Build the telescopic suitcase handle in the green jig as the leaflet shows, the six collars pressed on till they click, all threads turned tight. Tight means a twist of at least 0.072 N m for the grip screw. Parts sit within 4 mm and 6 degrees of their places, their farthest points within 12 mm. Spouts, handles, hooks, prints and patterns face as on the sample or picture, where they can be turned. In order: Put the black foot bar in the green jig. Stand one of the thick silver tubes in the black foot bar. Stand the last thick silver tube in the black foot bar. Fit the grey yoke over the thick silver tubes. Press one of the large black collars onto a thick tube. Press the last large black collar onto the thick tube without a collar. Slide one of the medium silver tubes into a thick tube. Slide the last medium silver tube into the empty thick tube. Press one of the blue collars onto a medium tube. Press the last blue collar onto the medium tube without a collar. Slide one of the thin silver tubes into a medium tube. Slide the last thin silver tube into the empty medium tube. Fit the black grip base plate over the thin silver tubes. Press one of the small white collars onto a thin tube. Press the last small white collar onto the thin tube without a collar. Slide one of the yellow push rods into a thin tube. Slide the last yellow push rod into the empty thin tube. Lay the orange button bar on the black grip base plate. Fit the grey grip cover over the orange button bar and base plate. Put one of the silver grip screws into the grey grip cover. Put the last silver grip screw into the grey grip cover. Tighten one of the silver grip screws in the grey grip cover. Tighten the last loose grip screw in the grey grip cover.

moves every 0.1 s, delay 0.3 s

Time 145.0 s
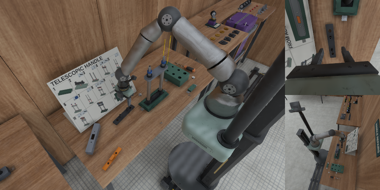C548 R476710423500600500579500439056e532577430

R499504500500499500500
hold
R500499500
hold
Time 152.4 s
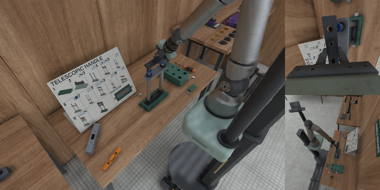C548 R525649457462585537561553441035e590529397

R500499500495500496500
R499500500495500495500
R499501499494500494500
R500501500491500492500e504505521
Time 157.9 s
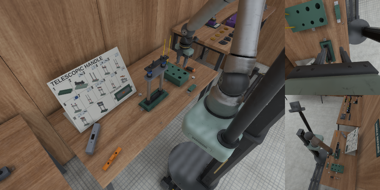C548 R569672475500600499562499421044e606543435

R529534529500503500500e515528530
R529534528501503499500e514529527
R529534528501503499500
R529534529
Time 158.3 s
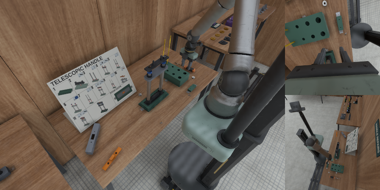C548 R582688487499600499559500419044e612555449

R529534529500502500500
R529534528501503500500
R528534528501503500500
R528533527500502500500e519537516
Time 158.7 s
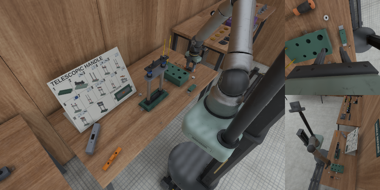C548 R593701498500600500556500417044e617565458

R526532525500502500500e519537513
R517528517501502500500e511529510
R508522509
R503512504
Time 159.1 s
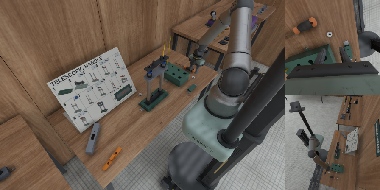C548 R606716510500600499553499415044e625581466

hold
hold
hold
hold
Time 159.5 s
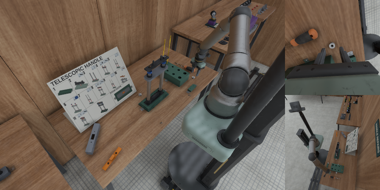C548 R611726515500600500552500414044e628591469

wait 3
R499500499
hold
R500500500
hold
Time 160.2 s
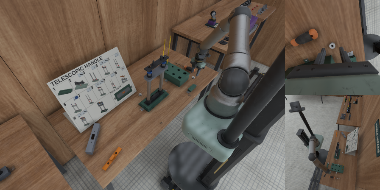C548 R611726516500600500552500414044e628591469

hold
R500507500
R500515500
R500519501
R500519500
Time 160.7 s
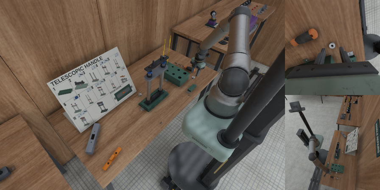C548 R610726515500600500552500414044e627591469

R500516500
R500513500
R500507500
hold
